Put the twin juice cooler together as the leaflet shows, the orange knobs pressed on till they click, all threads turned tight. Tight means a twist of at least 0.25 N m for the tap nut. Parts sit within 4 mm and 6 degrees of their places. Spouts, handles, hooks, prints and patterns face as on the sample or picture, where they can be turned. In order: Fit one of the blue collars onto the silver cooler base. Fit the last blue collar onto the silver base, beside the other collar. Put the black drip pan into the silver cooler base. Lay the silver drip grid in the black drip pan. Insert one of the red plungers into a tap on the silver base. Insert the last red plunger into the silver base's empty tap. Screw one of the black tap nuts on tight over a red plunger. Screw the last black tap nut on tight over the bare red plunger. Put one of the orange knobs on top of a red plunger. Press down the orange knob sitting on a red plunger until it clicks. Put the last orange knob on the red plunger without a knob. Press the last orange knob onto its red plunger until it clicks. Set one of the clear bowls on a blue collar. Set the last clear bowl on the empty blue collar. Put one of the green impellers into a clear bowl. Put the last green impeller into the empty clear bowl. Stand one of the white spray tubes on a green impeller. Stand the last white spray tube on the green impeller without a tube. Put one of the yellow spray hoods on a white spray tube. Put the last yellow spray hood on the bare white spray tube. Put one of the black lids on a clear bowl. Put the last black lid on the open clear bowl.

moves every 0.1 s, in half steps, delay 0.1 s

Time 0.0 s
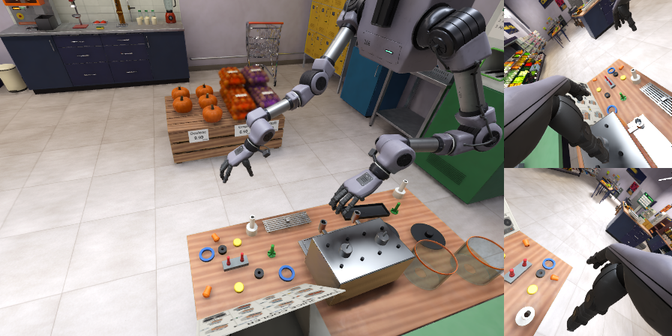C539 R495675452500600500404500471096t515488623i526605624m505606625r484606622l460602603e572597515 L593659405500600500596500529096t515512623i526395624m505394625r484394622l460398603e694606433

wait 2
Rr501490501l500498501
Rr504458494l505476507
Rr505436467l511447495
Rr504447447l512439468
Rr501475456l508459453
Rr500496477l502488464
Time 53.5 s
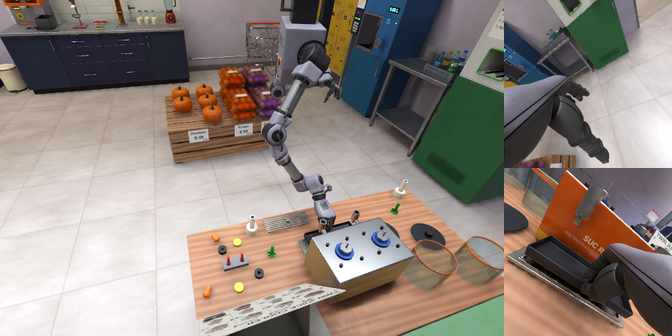C539 R602743441509596474531473409000t514541623i521552626m505552624r488542556l472540551e533648494 L650685670500600500413500451096t515512623i526395624m505394625r484394622l460398603e552663652

R499504489506498505500
R501502490507498504500
R500504494
R500506497502500501500
R500508500
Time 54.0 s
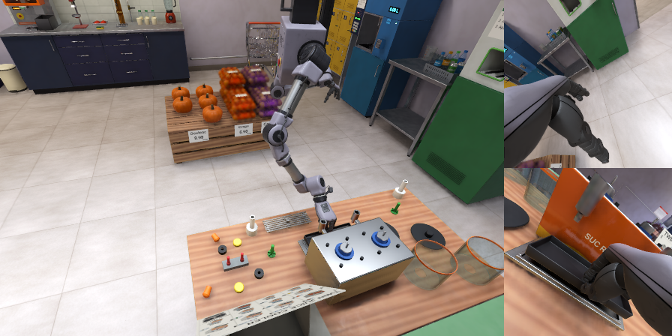C539 R602744439506598479533478408000t515541623i521552626m505552624r488543556l472540551e534648492 L650685670500600500413500451096t515512623i526395624m505394625r484394622l460398603e552663652

R502508501
R504504498
R505502497
R507500495
R504500495
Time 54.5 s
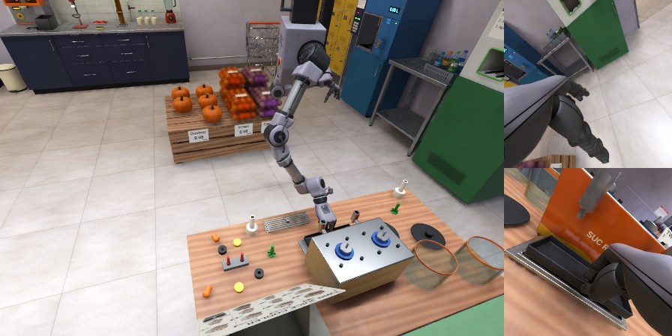C539 R602746439506598479533479408000t515541623i521552626m505552624r488543556l472540551e536649493 L650685670500600500413500451096t515512623i526395624m505394625r484394622l460398603e552663652

R503504497497500497500
R500508500494500495500
R499510504494500495500
R500510503493500496500
R499510502493500496500
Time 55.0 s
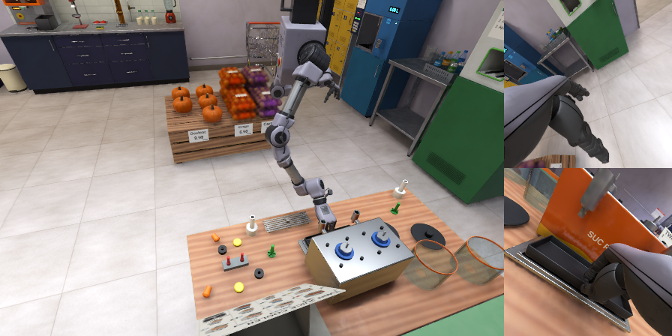C539 R603747439508597476533475409000t515541623i521552626m505552624r488543556l472540551e537650494 L650685670500600500413500451096t515512623i526395624m505394625r484394622l460398603e552663652

R497510503494500495500
hold
hold
Ri498475486m500483490
hold
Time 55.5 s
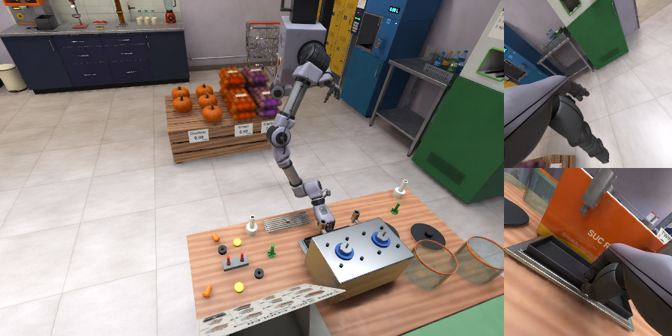C539 R603749439511595472532470410000t515541623i521552626m505552624r488543556l472540551e539652495 L650685670500600500413500451096t515512623i526395624m505394625r484394622l460398603e552663652

R500502500t506529486i498480491m500487493
R499502502t502510497i499493498m500495498
R499500502t500499500i500501500m500500499
hold
Rt500499500i500500499m500500499
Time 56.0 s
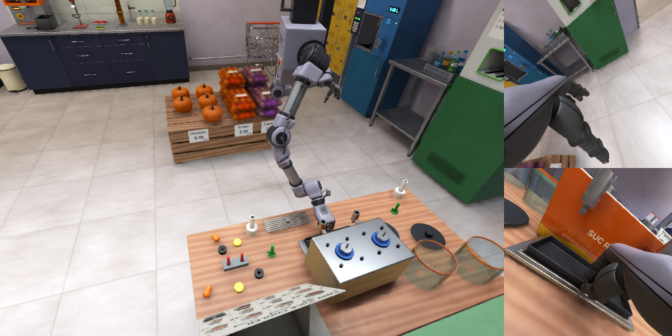C539 R603749439511595472532470410000t515540624i521554626m505554625r488543556l472540551e538651495 L650685670500600500413500451096t515512623i526395624m505394625r484394622l460398603e552663652

Rt500499500m500500499
Rt500496500i500502499m500502499
Rt500491500i501508499m500506499r500499503l500499502
Rt500488501i501510499m500509500r500499505l500499504
R502500501t500493501i501507500m500506501r500499505l500499505
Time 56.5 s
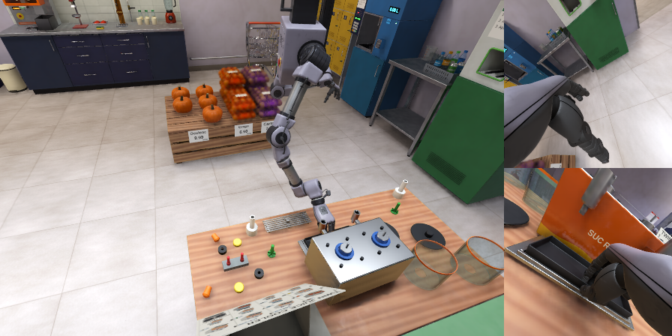C539 R602749439511595472532470410005t515537623i521557625m505557624r488543557l472540551e538651495 L650685670500600500413500451096t515512623i526395624m505394625r484394622l460398603e552663652

R502496501r500499505l500499505
R499476504t500497501i500503501m500503501r500499505l500499504
R495454512t500494500i501506500m500507500r500499504l500499504
R482448542t500491500i501509500m500510500r500499503
R467456572t500490500i501510500m500510500
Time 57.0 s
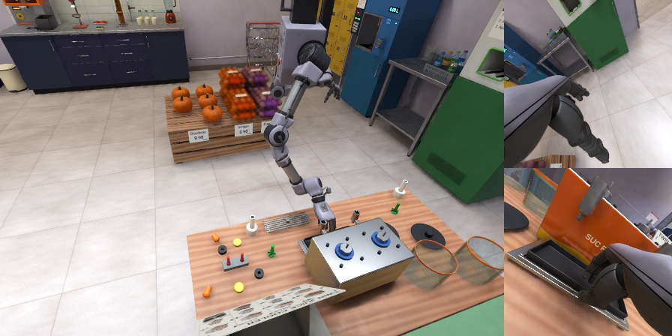C539 R602744441511595472532470410024t515527625i522566626m505566625r489541565l473538558e534649494 L650685670500600500413500451096t515512623i526395624m505394625r484394622l460398603e552663652

R428470570503502500500
R394482546506504502500
R373488522509504505500i500501500
R370490519509504505500
R376492517509504502500
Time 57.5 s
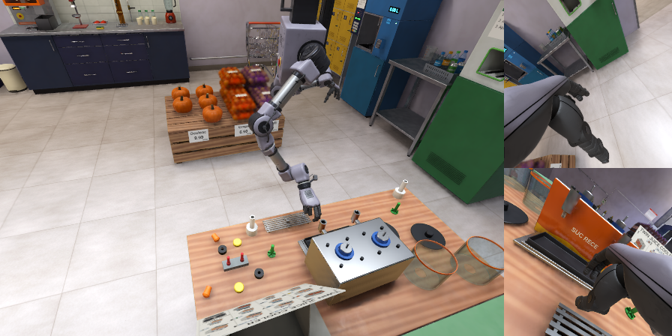C539 R582737454508597476530474408043t515518625i523576626m505576625r489540566l473538560e516637498 L650685670500600500413500451096t515512623i526395624m505394625r484394622l460398603e552663653

R384496518509504502500
R419506511507504504500
R458518506
R486516504
hold
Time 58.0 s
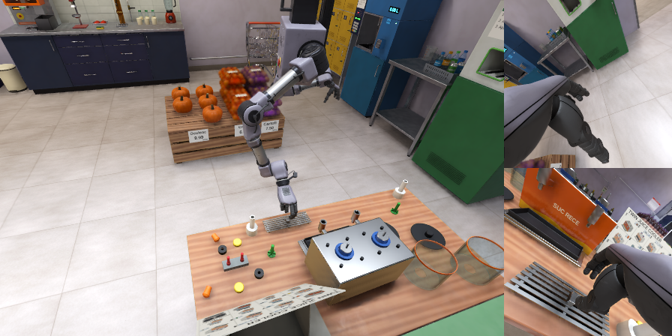C539 R557737457506598481528481406044t515517625i523576626m505576625r489540566l473538560e507626498 L650685670500600500413500451096t515512623i526395624m505394625r484394622l460398603e552663652

hold
hold
hold
hold
R501516498t500504500i500496500m500497500
R501532498t500506500i499494500m500495500
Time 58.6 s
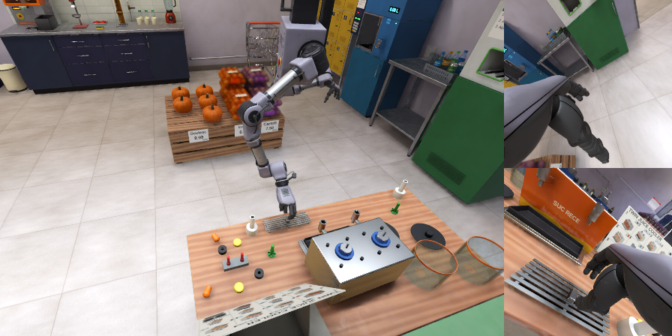C539 R557738458505598481528481406044t515517625i523576626m505576625r489540566l473538560e507627499 L650685670500600500413500451096t515512623i526395624m505394625r484394622l460398603e552663652

R501540498
R500538500t500505500i499494500m500495500
R498532499t500505500i499494500m500495500
R500524500t500505500i499494500m500495500
R500516500t500505500i499494500m500495500
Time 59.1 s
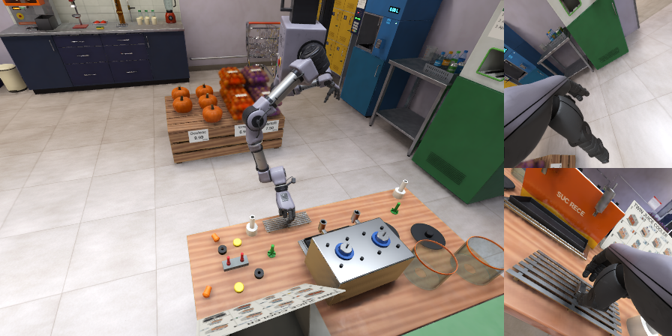C539 R557747457505598481528481406029t515524625i522568626m505569625r489540566l473538560e512634501 L650685670500600500413500451096t515512623i526395624m505394625r484394622l460398603e552663652

R500510500t500501500i499494500m500495500
Rt500499500i500498500m500495500
R500502500t500501500i500497499m500499500
Rt502519495i499491497m500494497r500500499l500500499
Rt504534487i499483494m500488494r500500497l500500497
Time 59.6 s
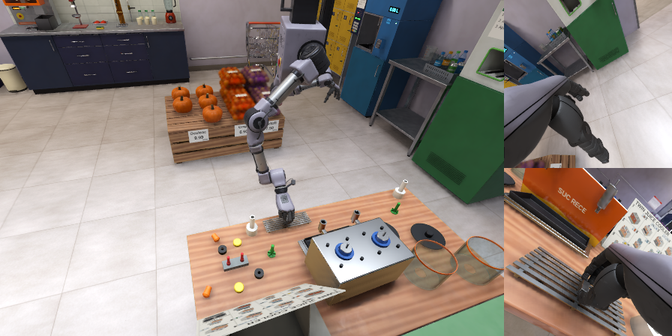C539 R557749457505598481528481406022t514526625i522563626m505563626r489540566l473538560e513636502 L650685670500600500413500451096t515512623i526395624m505394625r484394622l460398603e552663652

R500502500t506544478i498477490m500482490
R500502500501500498500t506542479r500500497
Ri498476490m500481491r500500497l500500498
Rt506540480l500500498
R500496500r500500497l500500498
